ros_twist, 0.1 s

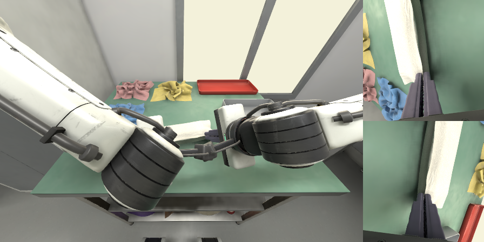R 418 -93 45, 64 15 -75, 73 17 66, 2. L 380 73 45, 64 14 -75, -73 -17 -66, 3. Base. Head 0 43. Camera 153 0 357, 73 0 -68, 0 -100 0

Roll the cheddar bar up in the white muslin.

right_twist: {linear: {x: 0.000, y: 0.000, z: 0.000}, angular: {x: 0.00, y: 0.00, z: 0.00}}
right_gripper: {position: 0.016}
left_twist: {linear: {x: 0.000, y: 0.000, z: 0.000}, angular: {x: 0.00, y: 0.00, z: 0.00}}
left_gripper: {position: 0.014}
cmd_vel: {linear: {x: 0.000, y: 0.000}, angular: {z: 0.00}}
head: {pan: 0.00, tilt: 0.00}
